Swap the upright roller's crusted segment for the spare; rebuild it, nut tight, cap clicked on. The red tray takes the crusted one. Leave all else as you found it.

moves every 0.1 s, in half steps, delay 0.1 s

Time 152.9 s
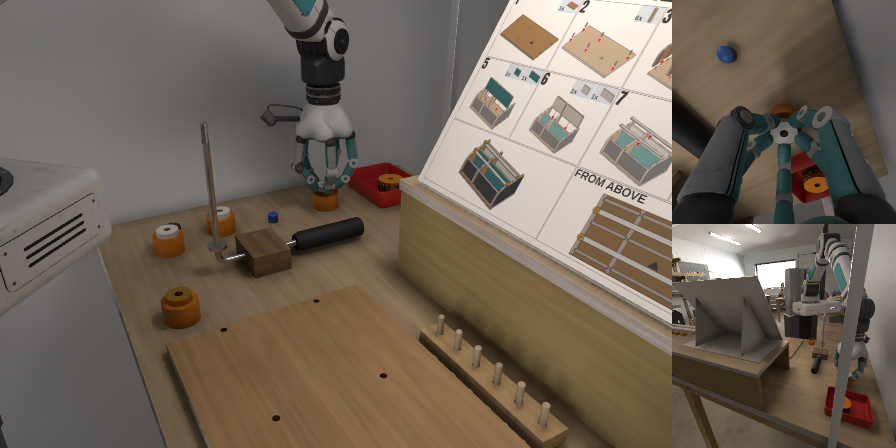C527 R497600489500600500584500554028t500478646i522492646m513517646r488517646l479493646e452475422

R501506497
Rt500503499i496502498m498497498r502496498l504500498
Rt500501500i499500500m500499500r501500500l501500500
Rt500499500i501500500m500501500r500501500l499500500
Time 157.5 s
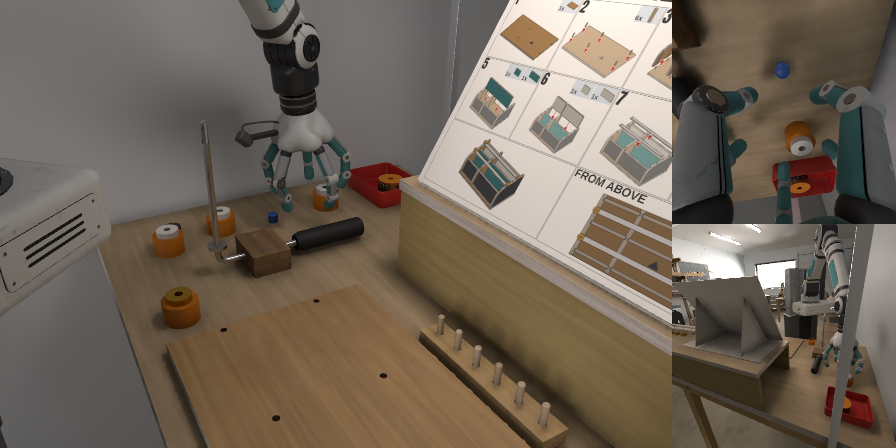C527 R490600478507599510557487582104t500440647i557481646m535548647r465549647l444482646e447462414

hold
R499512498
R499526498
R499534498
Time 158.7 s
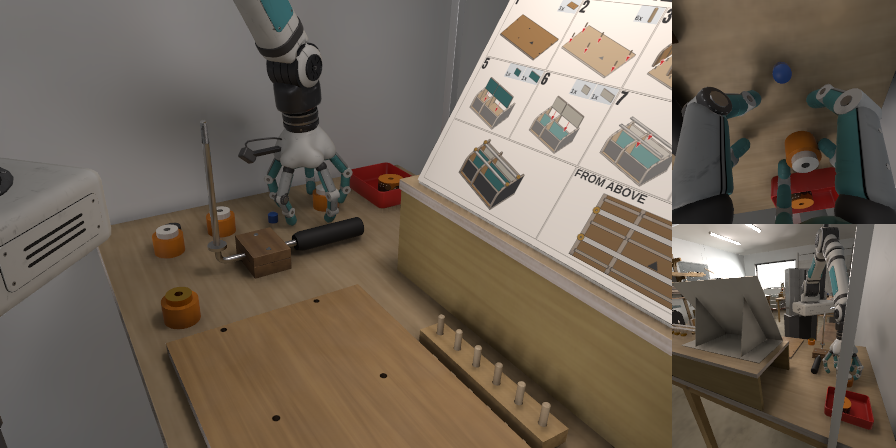C527 R491607479507599510557488581091t500447647i550483646m531543647r469543647l450484646e449467418

R503498501t500505500i496502500m497496500r503496500l505502500
R503496503t500505500i496502500m497496500r503496500
Rt500501500i499500500m499499500r500499500l501500500
R503498501t500503499i495501499m497496499r503496499l504501499
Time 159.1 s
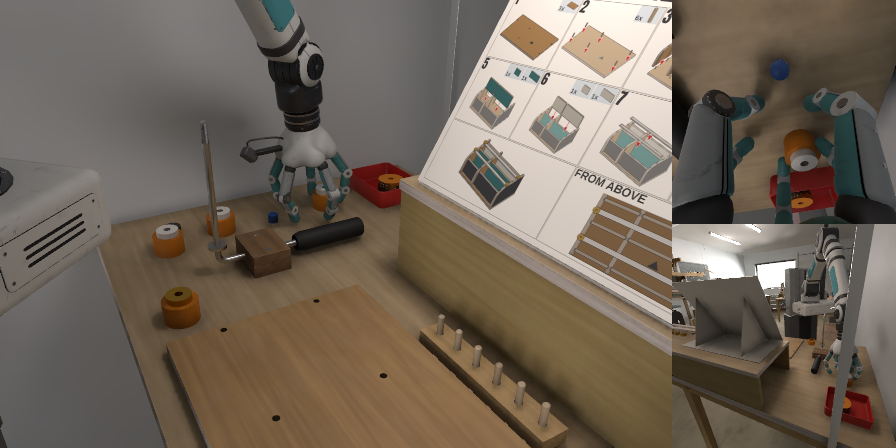C527 R491607480507599510557488581082t500452647i546485646m529539647r471540647l454485647e449468418

R503498501
Rt500504499i494502499m496495499r505495499l506502499
Rt500503500
hold
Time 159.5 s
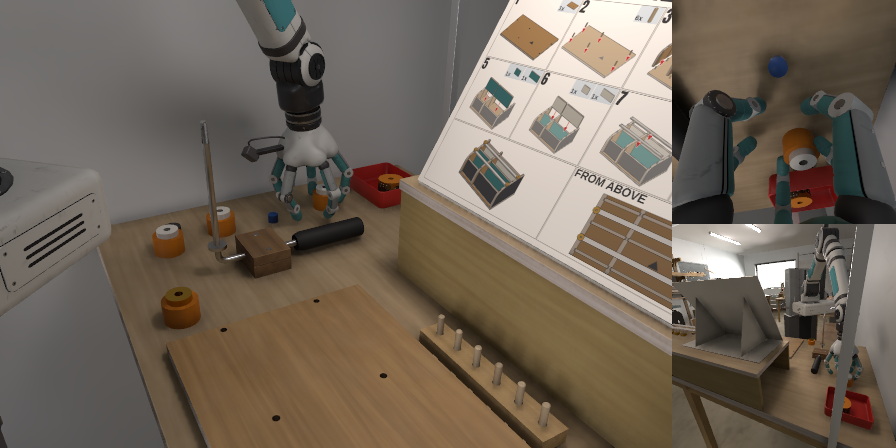C527 R492607481507599510557488581076t500455646i541487645m529536646r472536646l459487646e449468418

Rt500499501i503499501m498501500r501501500l497499501
Rm498502501r501502501
R499496498r502502501
R499484498502500499500m497502500r503502500
R499470498505500496500m497501500
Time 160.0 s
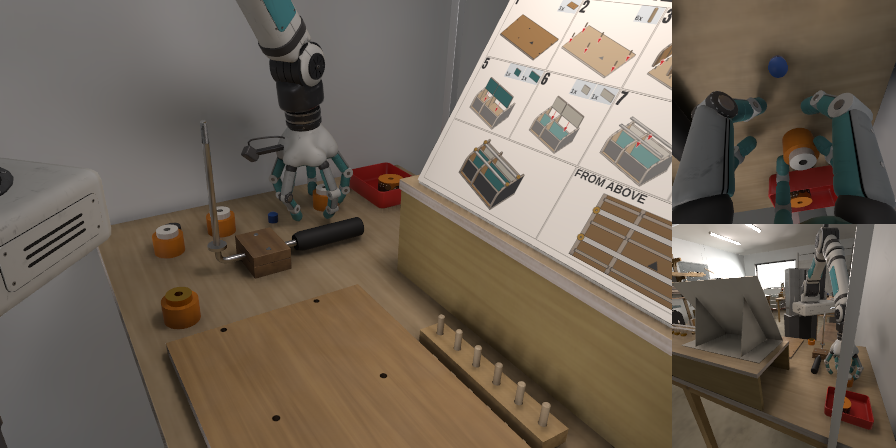C527 R491606481507599510557487581078t500454647i543486646m529538647r471538647l457486646e449467418

R494448496m496500500
R489430493r503500500
R487414492m496499499r504499499
R483404489
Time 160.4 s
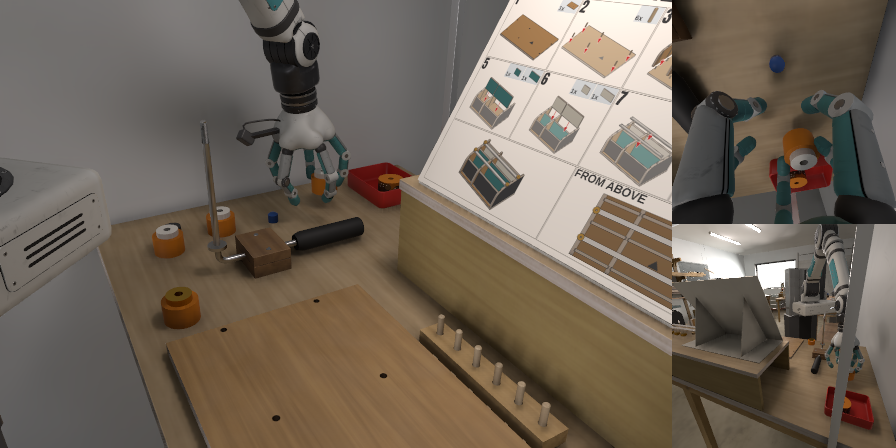C527 R490594480509599513556485581079t500454647i544486646m528539647r471539647l457486646e444458411

R481400490m496499499
R481402488r505499500
R483402487m495499499
R483402489m495498499r505498500
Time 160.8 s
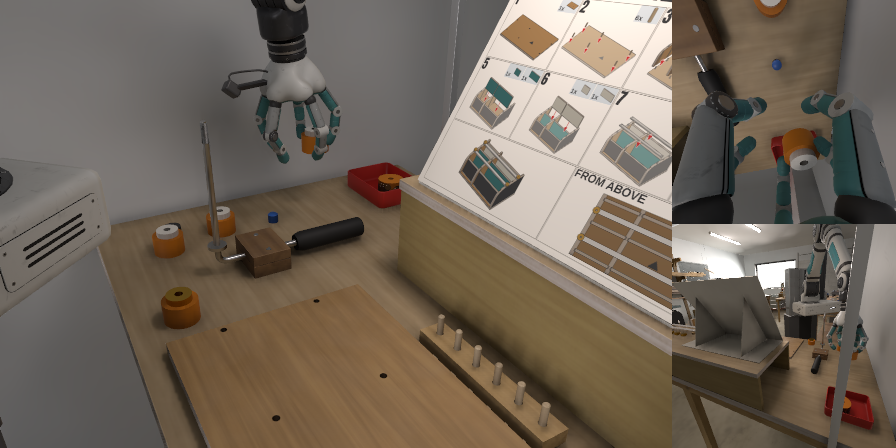C527 R486573478509599513556485581079t500454647i544486646m528538647r471538647l456486646e436448400

R481402490
R481402490r506498499
R485410488
R488424490m494498499
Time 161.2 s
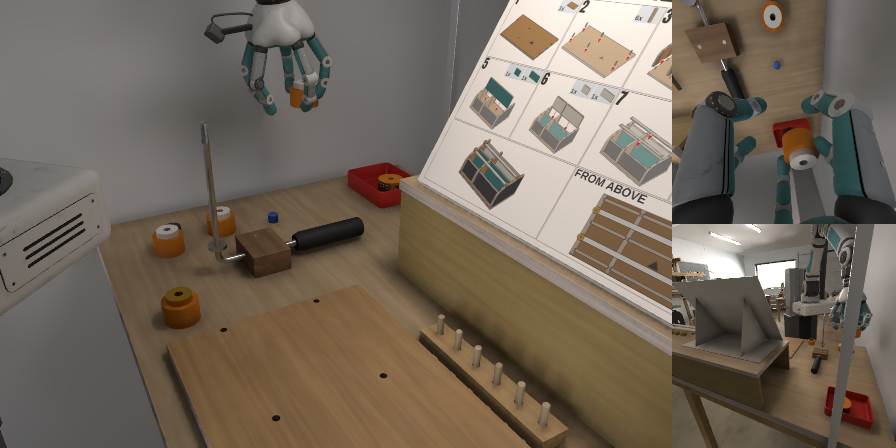C527 R482552476509599513556485581078t500454647i544486646m528538647r472538647l456486646e429442390

R491444493
R494462496r506498499
R497480497
Rr507498499
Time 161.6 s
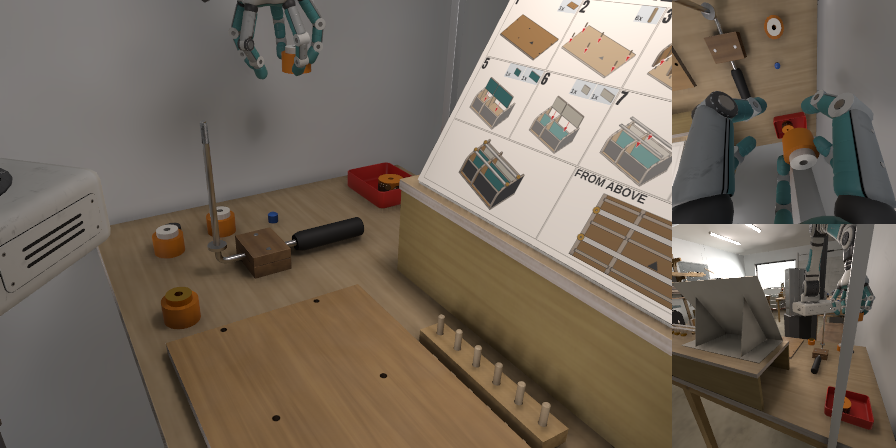C527 R480541474509599512556485581077t500454647i544486646m528538647r472537647l456486646e426440386

Rm493498499
hold
R501498497r507499498
hold
hold
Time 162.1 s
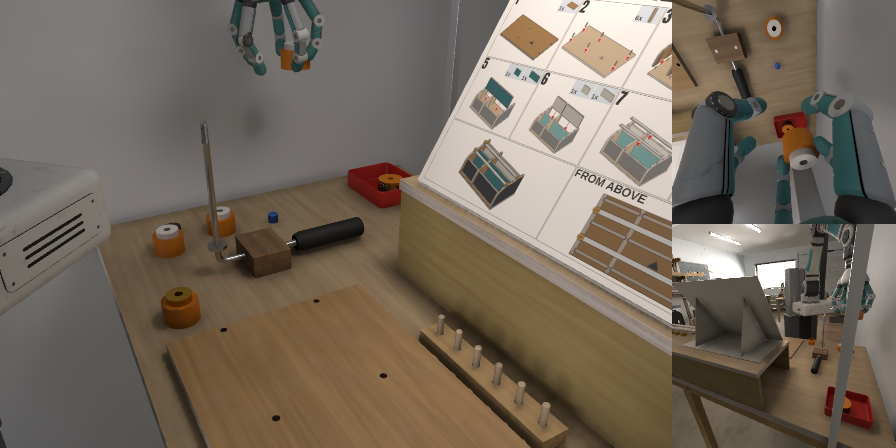C527 R480541474509599512556485581077t500454647i544486646m528538647r472537647l456486646e426440386

R503498497m492498499
hold
Rr508499499
hold
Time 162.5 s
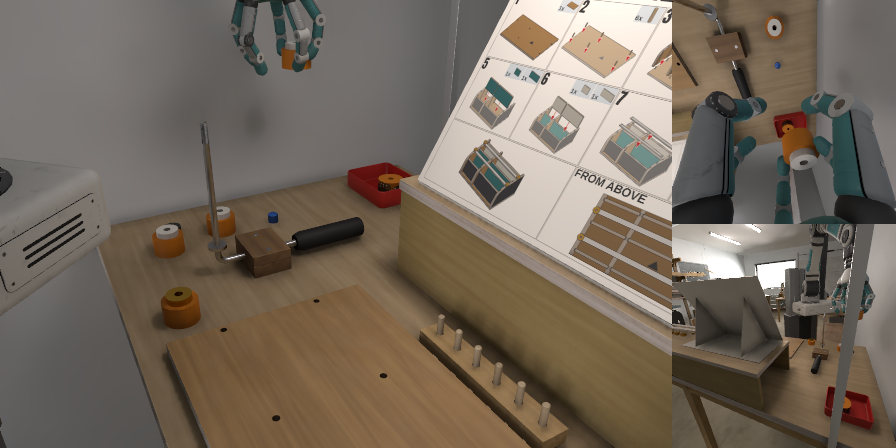C527 R481541474509599512556485581077t500454647i544486646m528537647r472537646l456486646e426440386

hold
B496500500
Rm491498499 B486501500
Rr509499500 B472503500
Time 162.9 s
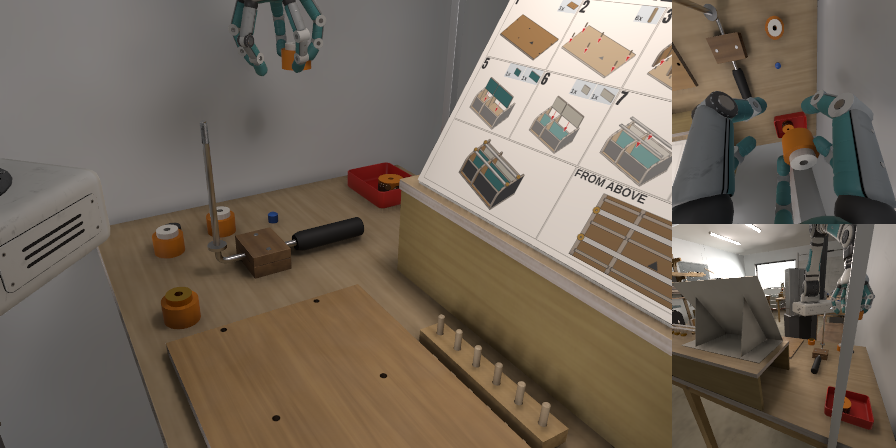C527 R480542473509599512556485581077t500454647i544486646m528537647r472537646l456486646e426440384

B458504500
Rm491499499 B447504499
R499496496500500500500 B442505499
B441505499
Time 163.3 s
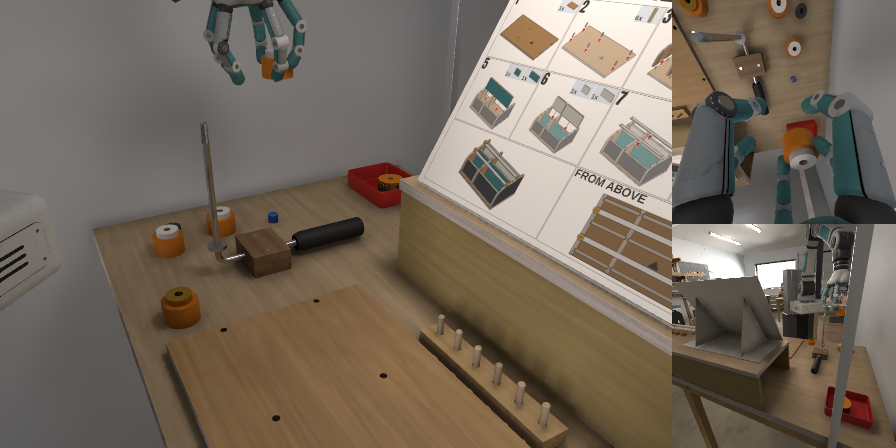C527 R472541452509599512557485581077t500454647i544486646m528537647r472538647l456486646e417440364

B445505500
R501502502r510499498 B453504500
B465503500
B479501500
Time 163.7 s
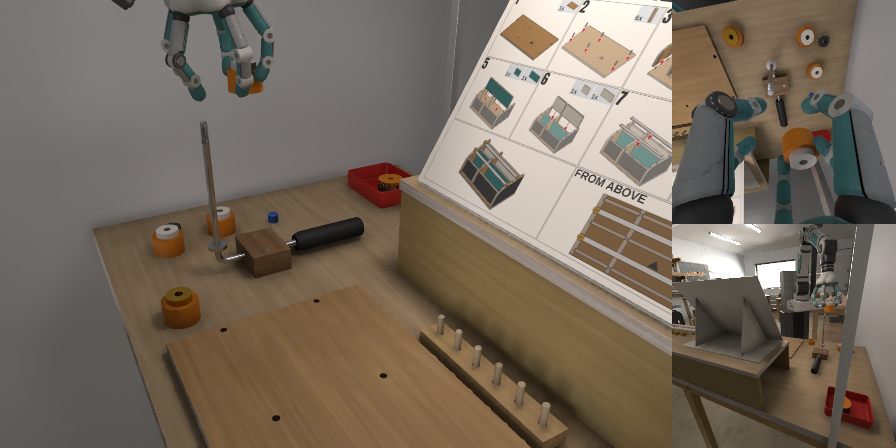C527 R464541432509599512557485581077t500454647i544486646m528537647r472537647l456486646e410440345

Rm490499498 B492500500
Rr510499498
hold
hold
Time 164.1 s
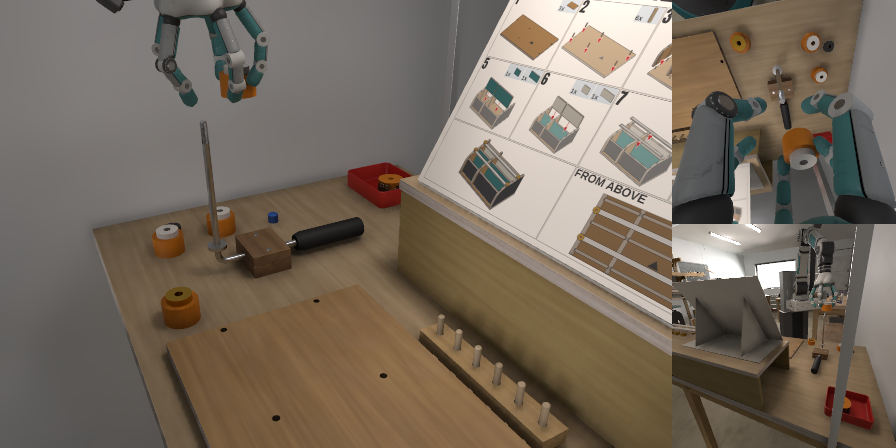C527 R464542432509599512557485581077t500454647i544486646m528537647r472537647l456486646e409440344

hold
hold
hold
Rm489499498
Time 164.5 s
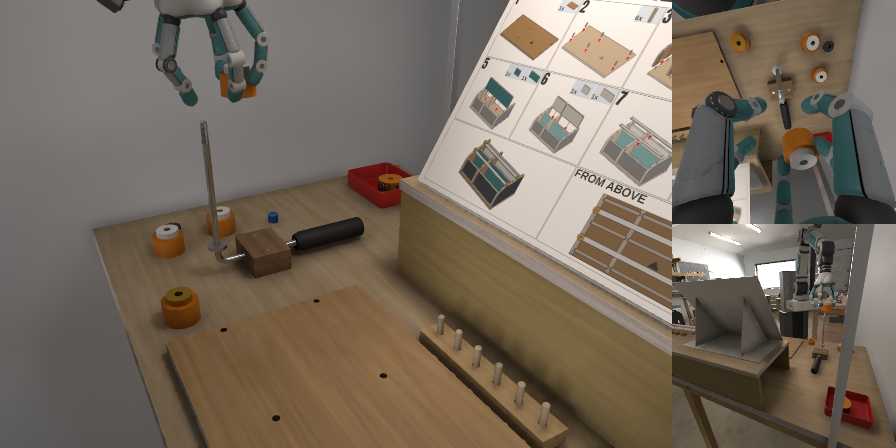C527 R463541431509599512557485581077t500454647i544486646m528537647r472537647l456486646e409440343

R496500495
R487500488500504500500r511499498
R473498478500508500500
R460496465500510500500m489498498
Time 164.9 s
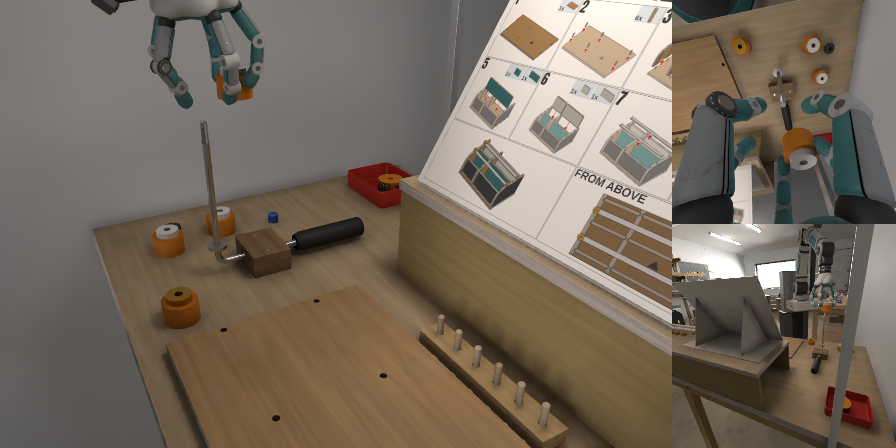C527 R461542429509599511559486580077t500454647i544486646m528538647r472538647l456486646e408439341

R454498461500512500500
R458506466500512500500
R470516477500508500500
R487522488500504500500r511498498
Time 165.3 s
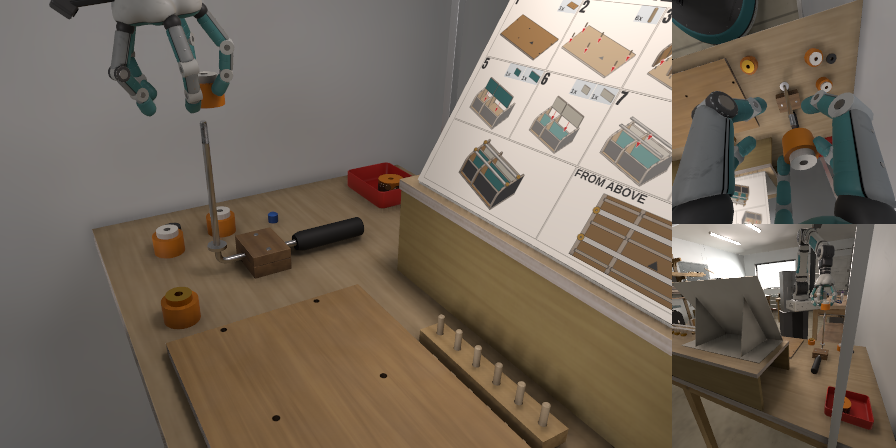C527 R452543422510599511565485575077t500454647i544486646m528538647r472538647l456486646e403437335

R496520495
hold
Rm488498498r512498498
R501498497
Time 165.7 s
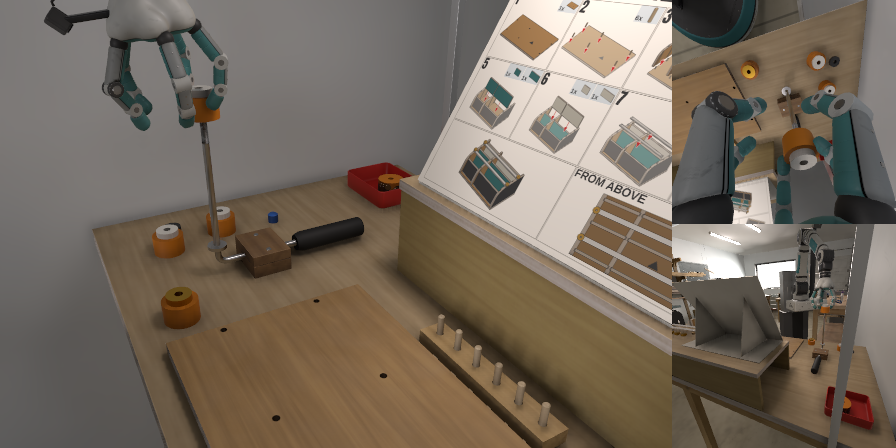C527 R452546422510599510565486574077t500454647i544486646m528538647r472538647l456486646e403437336

hold
R501498497
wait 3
R502498499
hold
Rm487497498
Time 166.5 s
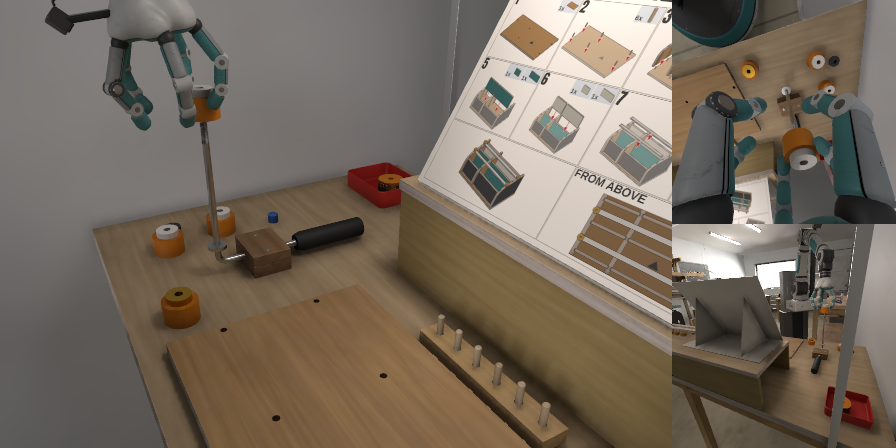C527 R452546422510599510565486574077t500454647i544486646m528538647r472538647l456486646e403437336

R499498498r513498498
hold
hold
hold
R501500497504500501500
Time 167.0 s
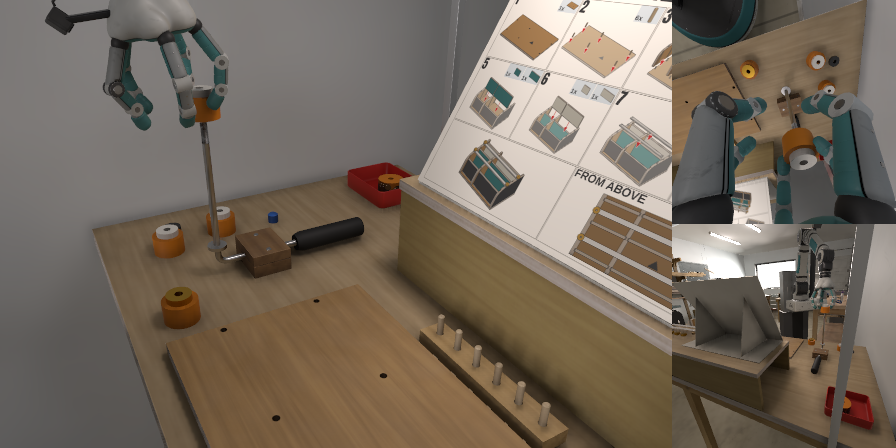C527 R452546422510599510565486574077t500454647i544486646m527537647r472538647l456486646e403437336

R499502496506500500500
R499506496m487498497
R499508498502500499500
R501510497
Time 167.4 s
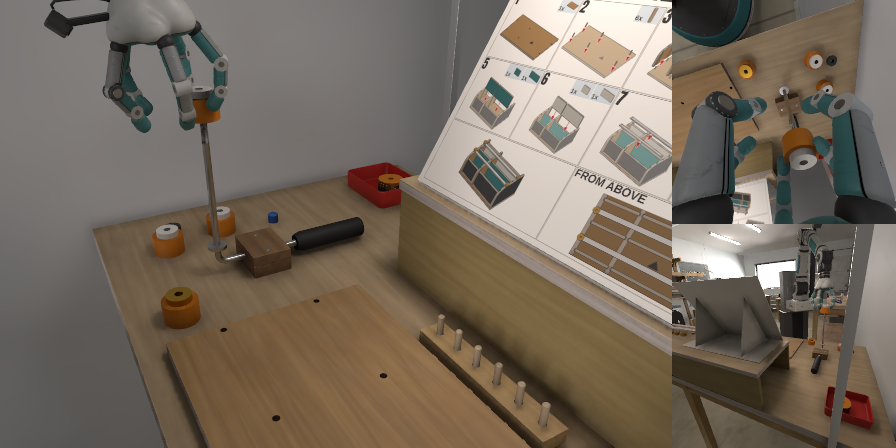C527 R451548422510599513565483574077t500454647i544486646m527537647r472538647l456486646e403437335

R501510497
R499510498r514498497
R499508498
R501508497
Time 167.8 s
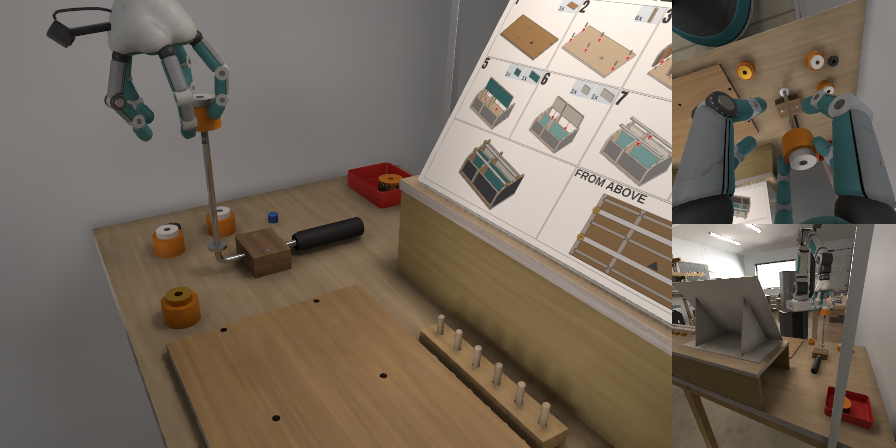C527 R451550422510599513565483574077t500454647i544486646m527537646r472538647l456486646e404437336

R501508497m487498498
R499510498
R499510498
R501508497r514498498
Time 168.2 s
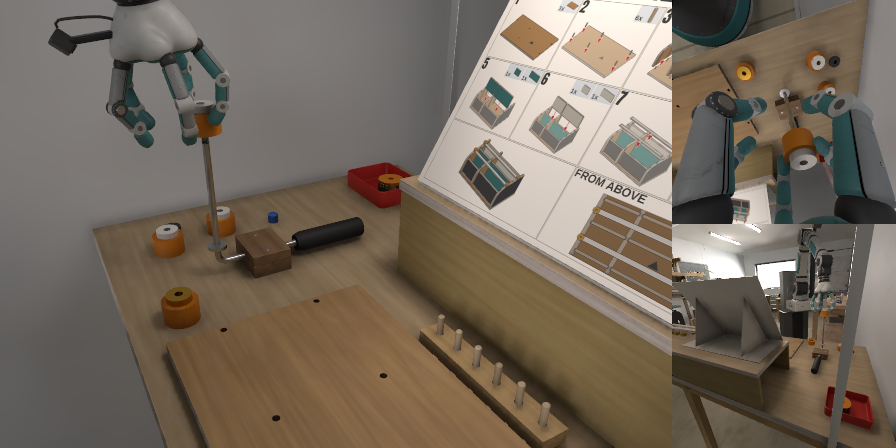C527 R451552422510599513565483574077t500454647i544486646m528538647r472537646l456486646e404438337

R501508497
R499510498
R499510498
R499508498
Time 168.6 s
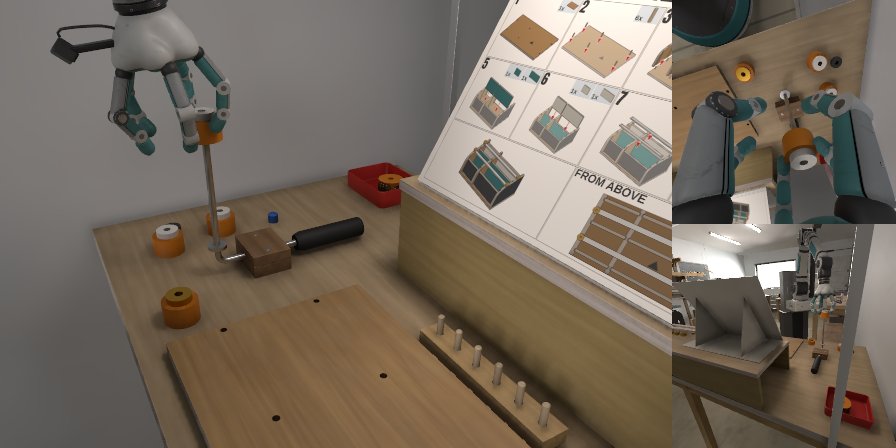C527 R452555422510599513565483574077t500454647i544486646m527537647r472538647l456486646e405438339

R499508498r515498497
hold
R501498497m486498498
Rr515498498
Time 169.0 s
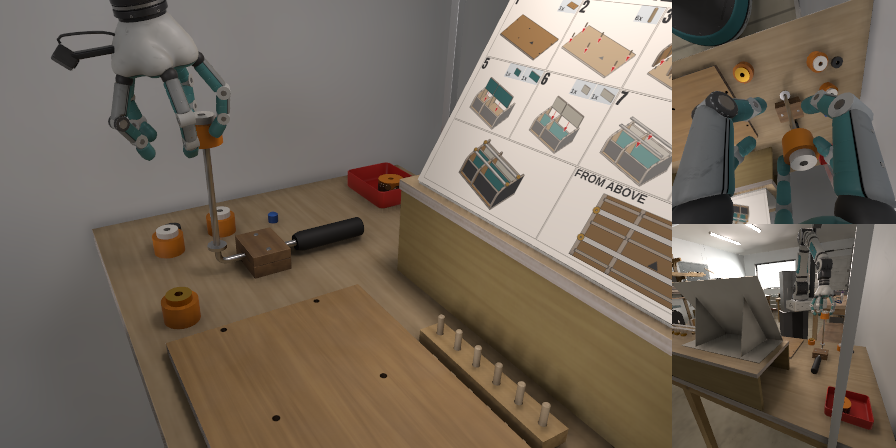C527 R451556422511598514565483574077t500454647i544486646m528537646r473537646l456486646e405438339

hold
hold
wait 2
R501500497
R502502495
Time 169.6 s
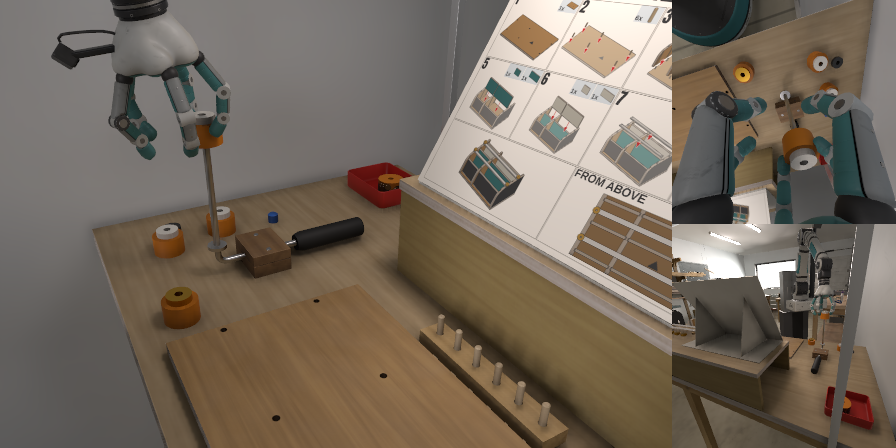C527 R452556422510599513565483574077t500454647i544486646m528538647r473537647l456486646e405438339

R504504494m485497497
hold
R500500500
R498500501
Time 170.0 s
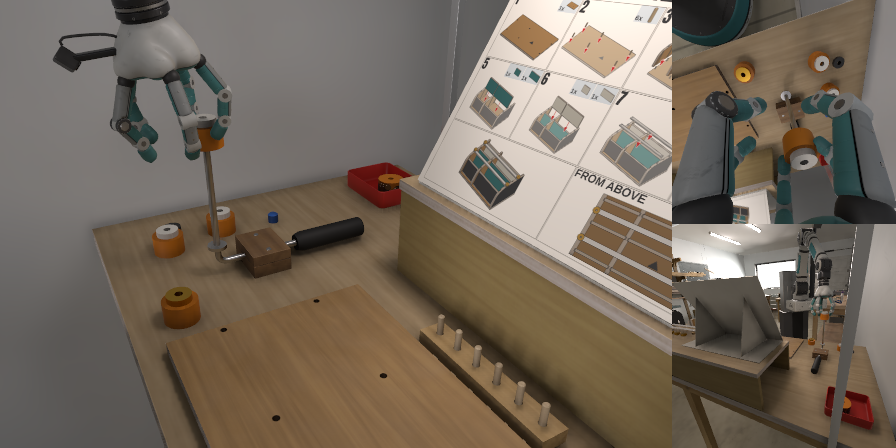C527 R452556422510599513565483574077t500454647i544486646m528538647r473538647l456486646e405438339

R497498503
R495498504
hold
hold
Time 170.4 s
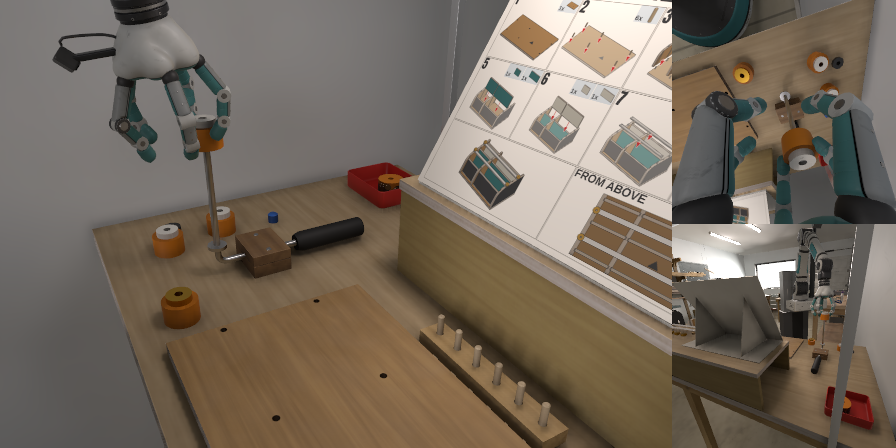C527 R451557423510599513566483574076t500454647i544486646m526537647r471537647l456486646e405438340

R501500497
R502500495r517498497
hold
Rr517497496
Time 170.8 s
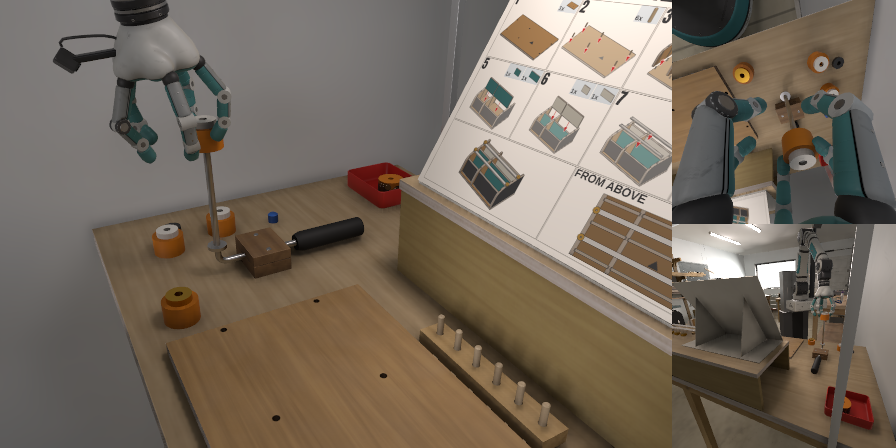C527 R452557422510599513565483574077t500454647i544486646m527537647r472538647l456486646e405438339

hold
hold
Rm486498497
hold
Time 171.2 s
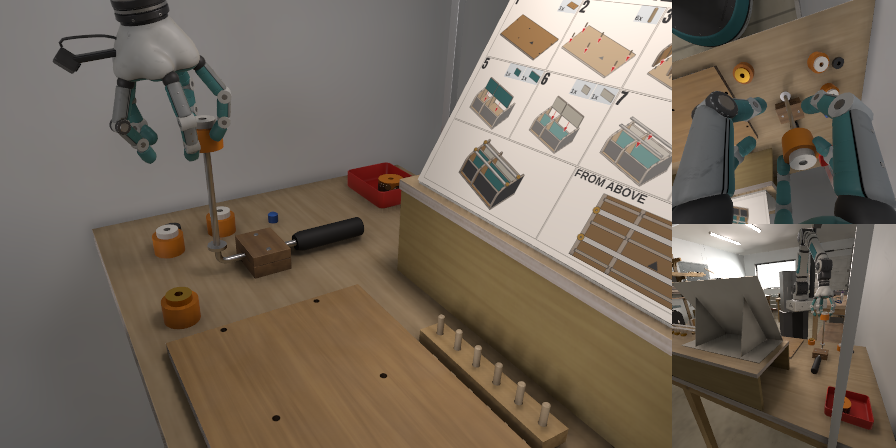C527 R452557422510599513565483574076t500454647i544486646m527537647r472537646l456486646e405438339

R501500496m486498497
Rr517498497
hold
hold
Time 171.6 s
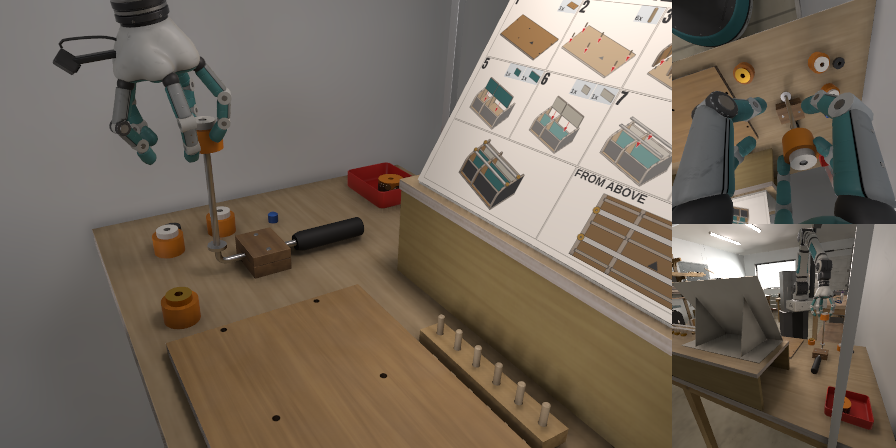C527 R452557422510599513565483574077t500454647i544486646m528538647r473537646l456486646e405438339

R499512498501500497500r517498497
R499528498505500496500m485497497
R499550498505500496500
R499568498505502496500m485496497
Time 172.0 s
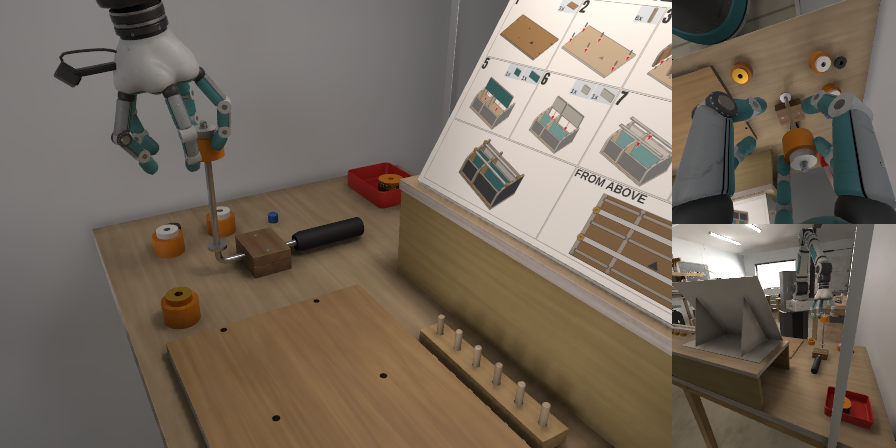C527 R452563422512598515565480573077t500454647i544486646m528538647r473537647l456486646e406439342

R499580498
R501584497
R501584497
R499580496
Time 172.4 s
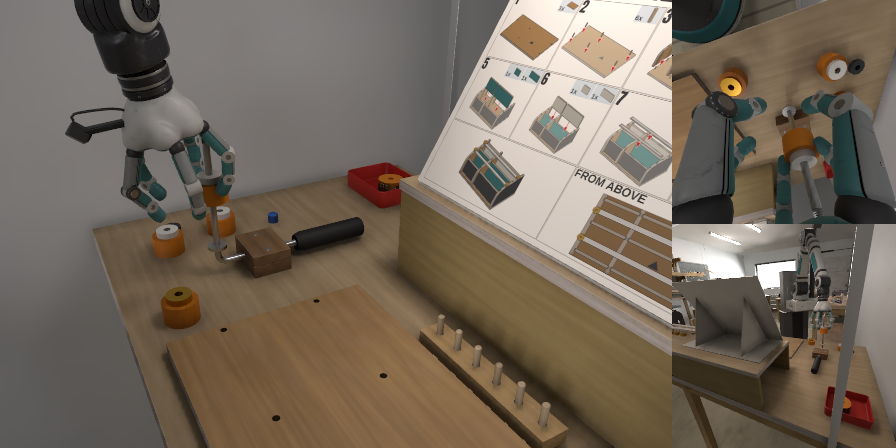C527 R452582422513598516565479573077t500454647i544486646m528538647r473537647l456486646e412444352

R499566496r516498497
R499552498
R499534498
R499518498t500498500i502500500m485497497r515500497l498500500
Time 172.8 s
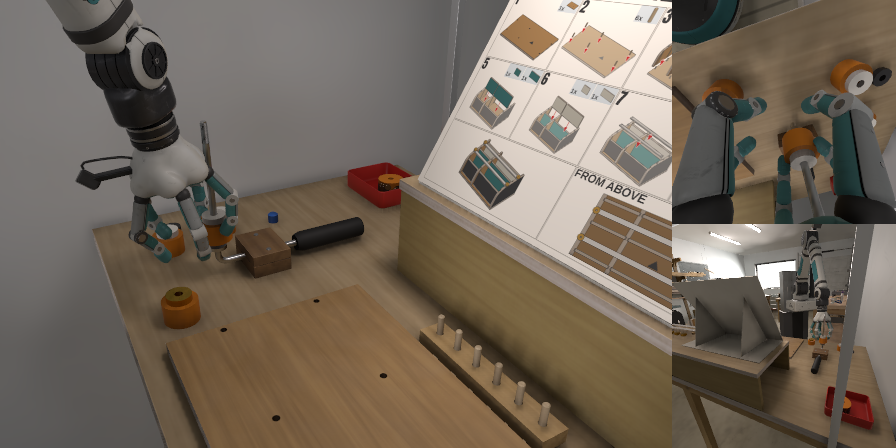C527 R452594422513598516565479573077t500454647i544486646m528538647r473537647l456486646e416449360

R499506496t500496500i504499500m487499497r514501497l496499500
R498500494t500498500i502500500m486497497r515500497l498500500
R498498494t500496500i504499500m488500497r513503497l496499500
R496498495t500499500i502499500r513501497l498499500
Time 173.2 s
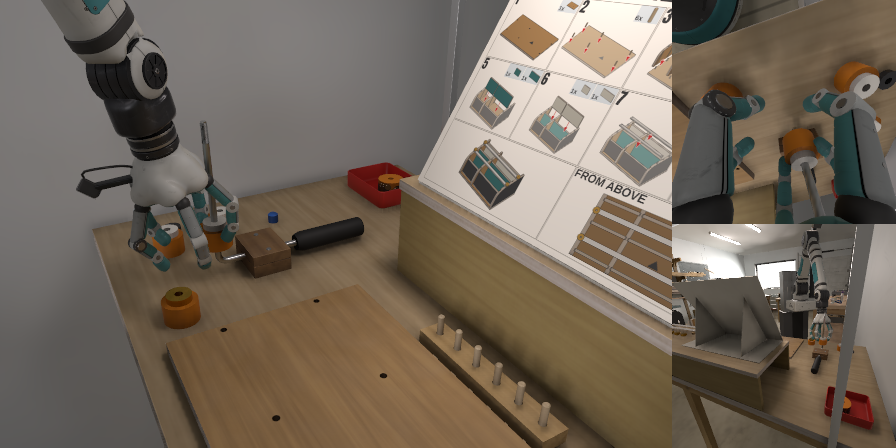C527 R451595422513598516565479573081t500451647i546485646m528539646r473541646l454485646e416449361

R496498495t500495500i505498500m490503498r510503498l495498500
R496498495t500499500i501499500m489501498r511499498l499499500
R498498494t500496500i504499500m492503498r509501498l496499500
R498496494t500499500i501500500m492501499r509499498l499500500
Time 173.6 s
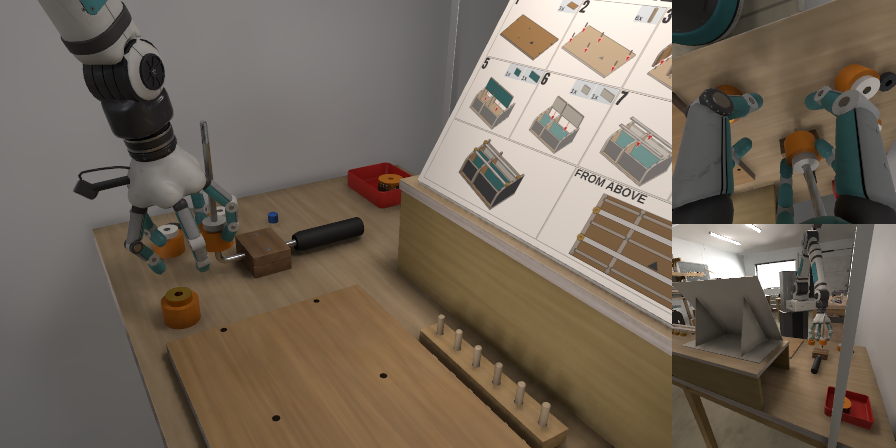C527 R451595421513598516565479573088t500448647i549484646m528543646r472545646l451484646e416449361

R498496494t500495500i505499500m495504499r506502499l495499500
R496498495t500499500i502499500m494501499r507500499l498499500
R496498495t500496500i504498500m497503500r505502500l496498500
R498498494t500495500i505498500m499505500r503504500l495498500
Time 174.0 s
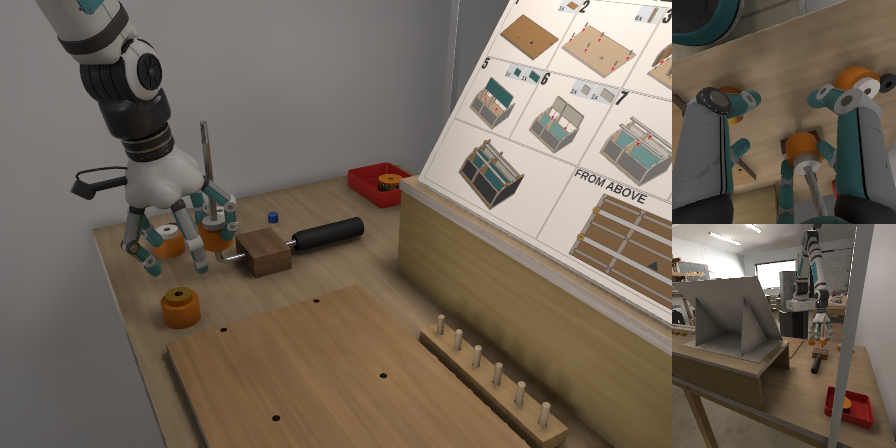C527 R450595420513598516565479573094t500445647i553483646m528547646r472548646l447483646e416449360

Rr502504500
Rm500504500r501503500
R499498498r498501500
Rm500502500r497500500
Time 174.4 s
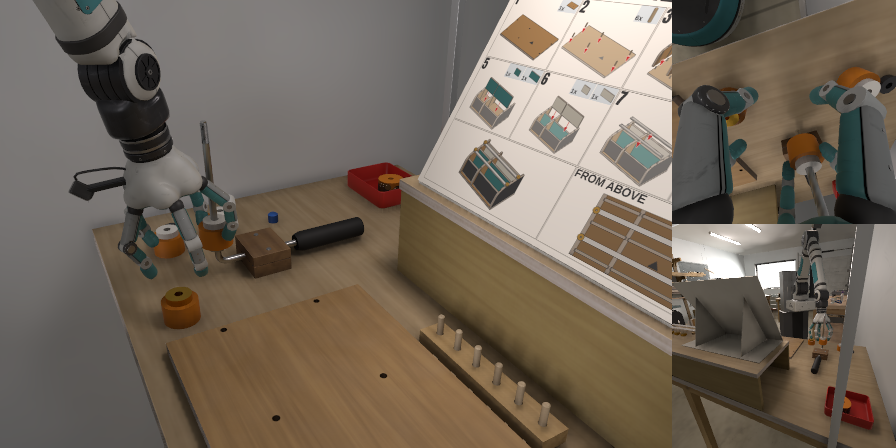C527 R450595420513598516565479573103t500440647i557481646m530551646r471551646l443481646e416449360

Rm500501500r497499500
Rm504499500r496499500
R499498496m505497500r496498500
R488496485
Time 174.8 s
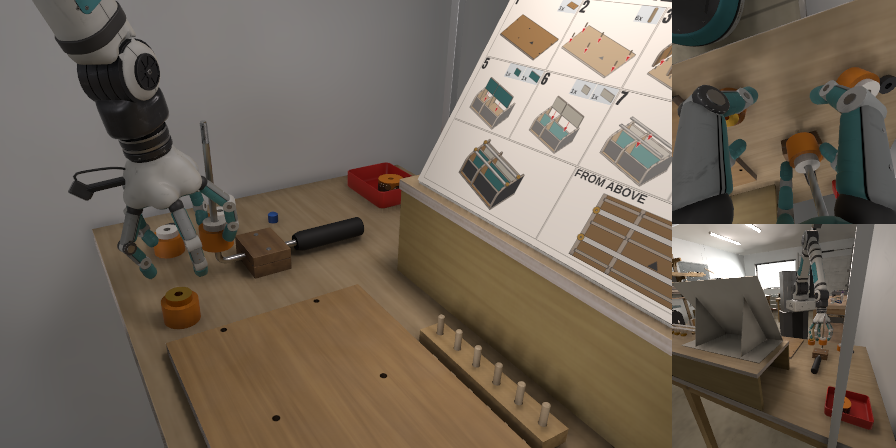C527 R450595420513598516565479573104t500440647i557481646m532551646r467549646l443481646e415448360

R475494473500498500500m503498500
R461490463498496501500r499500500
R451486464498494501500
R444484492497492503500
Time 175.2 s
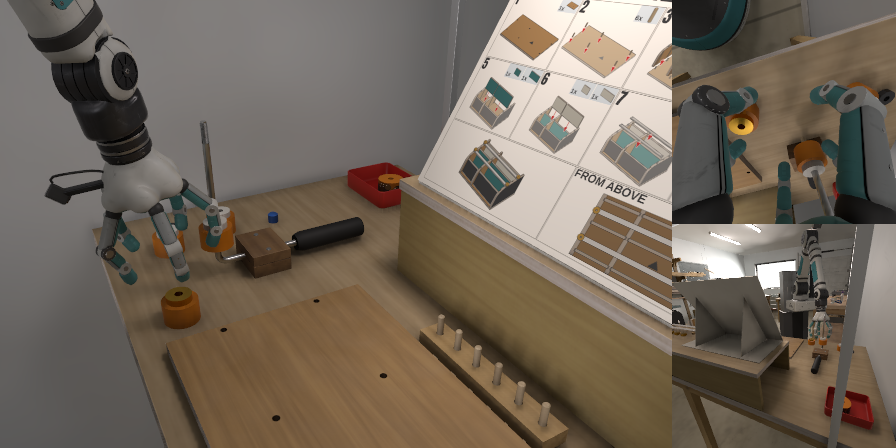C527 R442593413513598516563479574104t500440647i557481646m535549646r465548646l443481646e411445355

R444486528495488504500
R451492564493486505500
R461500586493486505500
R472516589495486504500
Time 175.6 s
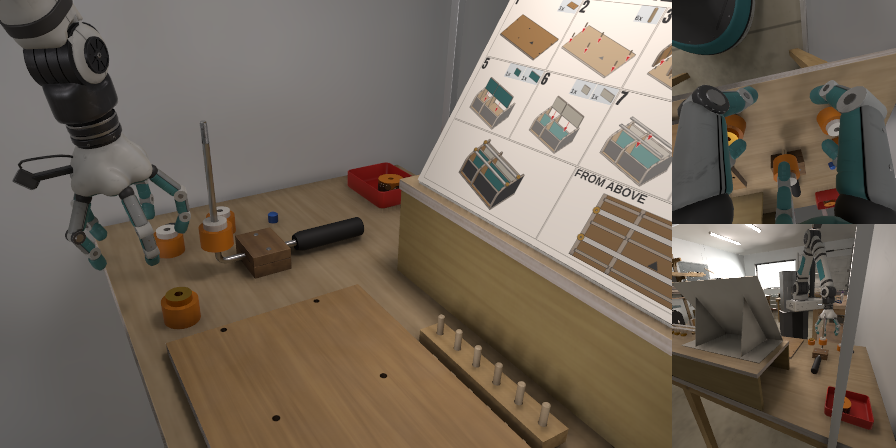C527 R431592425509599512557485581104t500440647i557481646m535548646r465548646l443481646e407447361

R482528574495486504500
R492534543
R498532518501496502500
R501518502
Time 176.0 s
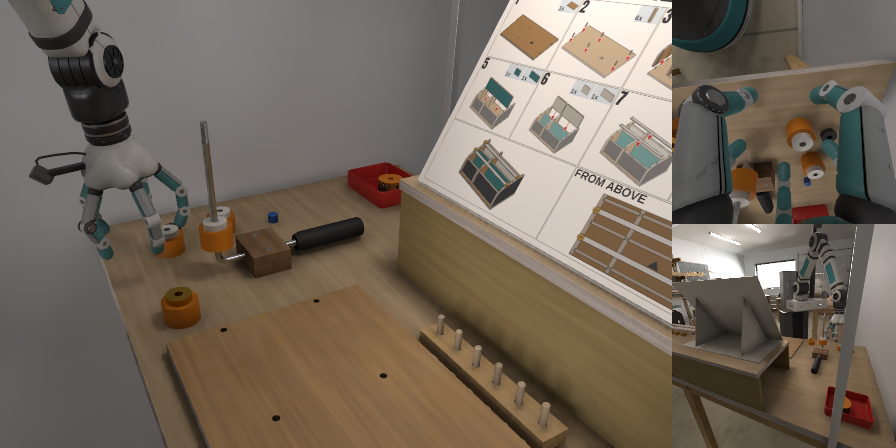C527 R428599436507599510551488585104t500440647i557481646m535548646r465548646l443481646e408454371

hold
hold
R501514497
R501528497
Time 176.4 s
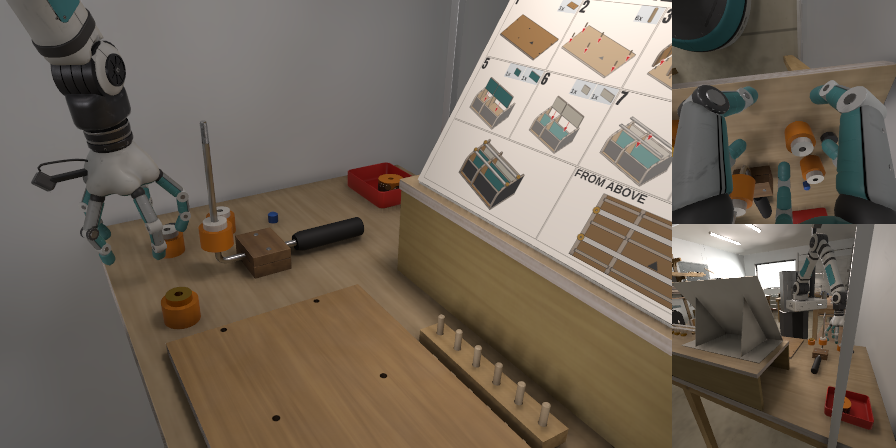C527 R428601436506599511551488585104t500440647i557481646m535548646r465548646l443481646e409455372

R501534497
R502528499t500502500i498501500m499498500r501498500l502501500
R502516499t500501500i499500500m499499500r500499500l501500500
R503504501t500504500i494502500m496495500r504495500l506502500
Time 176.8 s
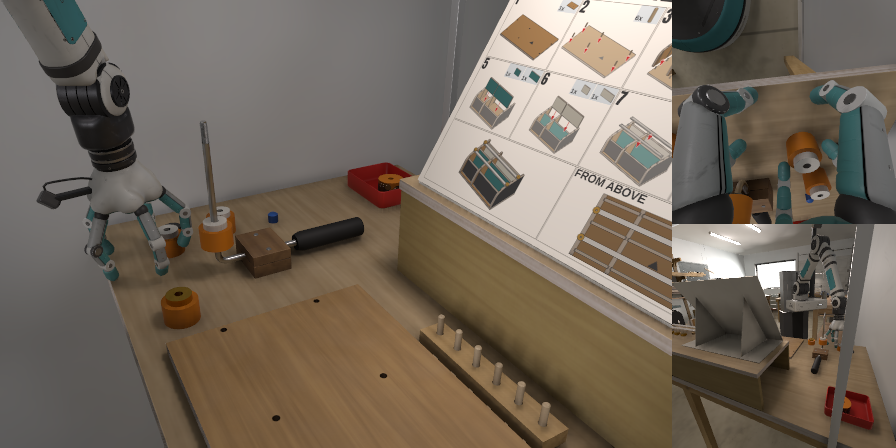C527 R428607436506599511551488585102t500441647i556482646m535548646r465548646l444482646e410459376

R503498501t500501500i499501500m499499500r501499500l501501500
R503498501t500504500i496501500m498497500r503497500l504501500
R503498503t500505500i495502500m497496500r503496500l505502500
hold
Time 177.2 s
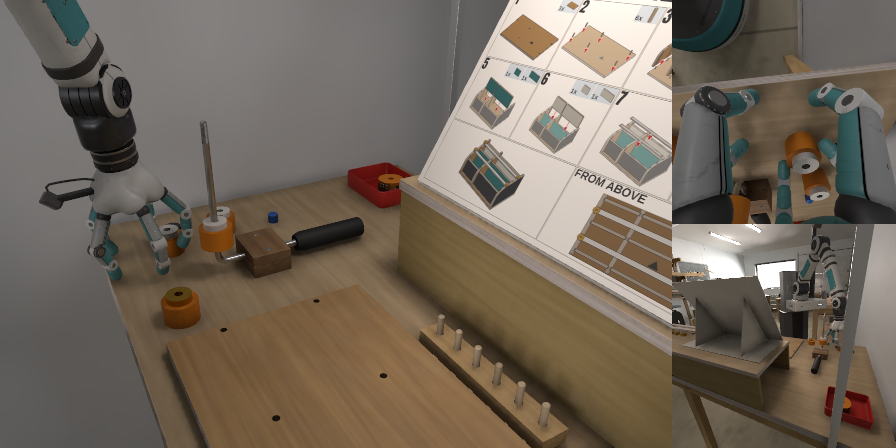C527 R429607437506599511551488585094t500445647i552483646m532545646r468544646l448483646e410459377

R503498501t500505500i495502500m497496500r503496500l505502500
R503496501t500505500i495501500m497496500r503496500l505501500
R503496503t500505500i495501500m497496500r503496500l505501500
R503498503t500505500i496501500m497496500r503496500l504501500
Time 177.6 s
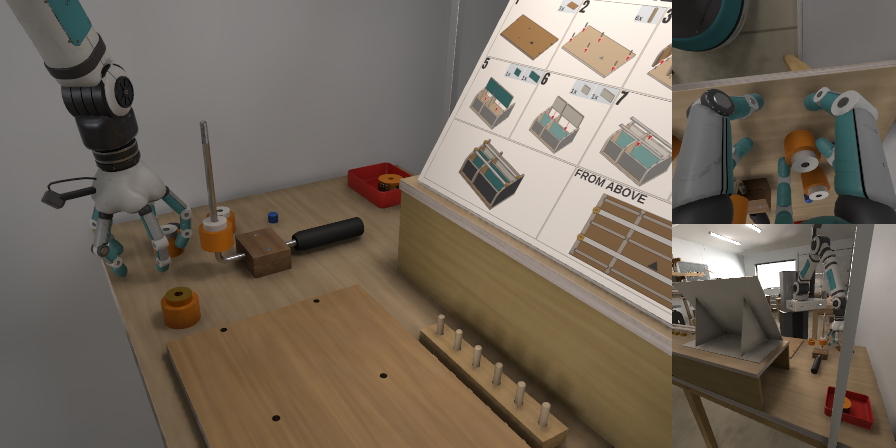C527 R429607438506599511551488585083t500451647i546485646m529540646r471540647l454485647e410459377

R504498501t500502499i497501499l504501499
R504498501t500502499i497501499m497497499r503497499l503501499
hold
hold
